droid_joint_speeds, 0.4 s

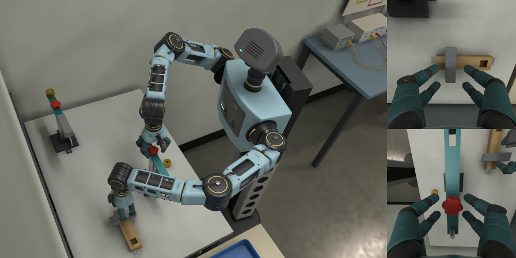R joints 118 0 -105 74 123 -85 58, 445 64 1046, -4 0 -100, 98 18 -4, 44, tips 19 -30 131, 19 30 131, -19 30 131, -19 -30 131. L joints 89 30 -93 63 -89 86 135, 593 204 911, 0 0 -100, -19 98 0, 43, tips 19 30 131, 19 -30 131, -19 -30 131, -19 30 131. Torso joints 670. Base. Camera 698 829 2125, -30 -58 -76, -94 33 12

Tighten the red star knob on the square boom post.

[-0.17, 0.03, 0.23, 0.00, -0.25, -0.15, -2.08, 0.61, 0.000, 0.000, 0.000, 0.000, 0.000, 0.000, 0.000, 0.000, 0.000, 0.000, 0.000, 0.000, 0.00, 0.00, 0.00, 0.00, 0.00, 0.00, 0.00, 0.61, 0.000, 0.000, 0.000, 0.000, 0.000, 0.000, 0.000, 0.000, 0.000, 0.000, 0.000, 0.000, -0.002, 0.000, 0.000, 0.000]
